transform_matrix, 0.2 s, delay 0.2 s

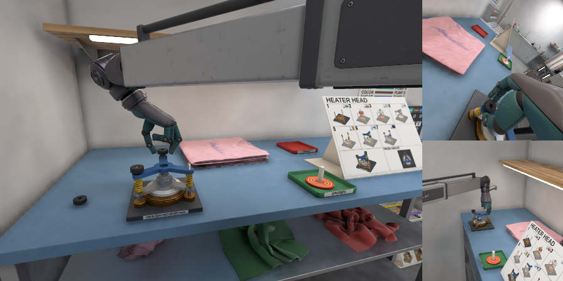R 611 455 119, 0 0 -100, -4 -100 0, 33, tips 15 24 122, 23 71 123, 6 72 123, -9 32 78, -18 32 70. Base. Camera 68 422 291, 95 -18 -26, -18 -98 2
matrix: 0.999 -0.039 -0.003 0.611 -0.039 -0.999 0.002 0.455 -0.003 -0.002 -1.000 0.119; gripper: 0.033; thumb: 0.015 0.024 0.122; index: 0.023 0.071 0.123; middle: 0.006 0.072 0.123; ring: -0.009 0.032 0.078; little: -0.018 0.032 0.070
base: 0.000 0.000 0.000

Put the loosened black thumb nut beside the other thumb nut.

gripper: 0.023; thumb: 0.015 0.030 0.122; index: 0.024 0.069 0.123; middle: 0.006 0.065 0.123; ring: -0.009 0.031 0.078; little: -0.018 0.032 0.071
